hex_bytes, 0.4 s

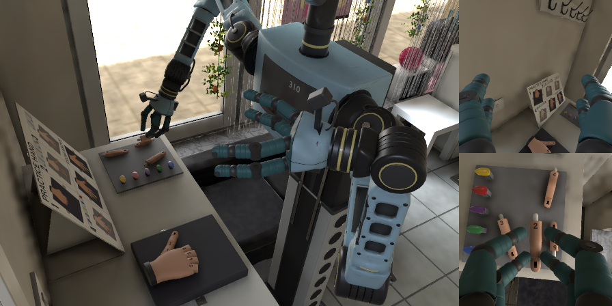R -215 820 1095, -40 88 -27, -56 0 83, 21, tips 19 -18 132, 19 19 131, -19 14 130, -19 -14 130. L 34 352 481, -93 10 34, 33 -11 94, 112, tips 19 66 131, 19 -66 131, -19 -66 131, -19 66 131. Base. Camera 1804, 4 63 77, 100 -6 0

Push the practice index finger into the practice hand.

A405778A08218027F7D078008008008008008008008008008008008008007FF7FE800800800000800800800800800800800800800800800800800800800
